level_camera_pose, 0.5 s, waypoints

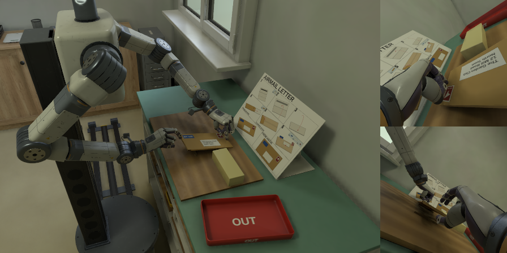R -50 766 929, 78 54 32, 50 -84 20, 37, tips 15 22 124, 23 74 125, 6 74 125, -10 40 65, -21 39 59. L 187 822 1027, 32 90 -28, -68 43 60, 0, tips 22 -44 80, 17 -47 124, 6 -44 75, -10 -41 66, -22 -39 59. Base. Camera 854, 1 60 80, 100 -2 0
R488691482578554532550416520037t500500500i500500500m500500500r500500500l500500500 L547706507532590472432543560000t500500500i500500500m500500500r500500500l500500500 B500500500

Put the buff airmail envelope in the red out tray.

R489694482579552533548414519043t500496500i500502500m500502500r500500501l500500501 Li500499501m501500500
